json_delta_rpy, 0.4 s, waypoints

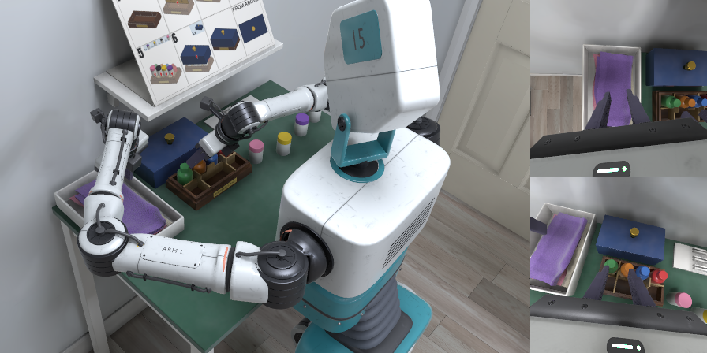R 539 -57 125, 55 2 -84, 3 -100 0, 45. L 602 150 141, 30 -12 -95, 10 -98 15, 37. Base. Camera -263 754 1194, 41 -58 -70, -76 -64 8

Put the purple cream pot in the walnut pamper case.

{"right": {"position": {"x": -27.0, "y": -70.9, "z": 3.8}, "rotation": {"roll": -0.1, "pitch": 4.9, "yaw": -2.9}}, "left": {"position": {"x": 0.0, "y": -0.4, "z": 0.5}, "rotation": {"roll": 0.1, "pitch": 0.0, "yaw": 0.0}}}
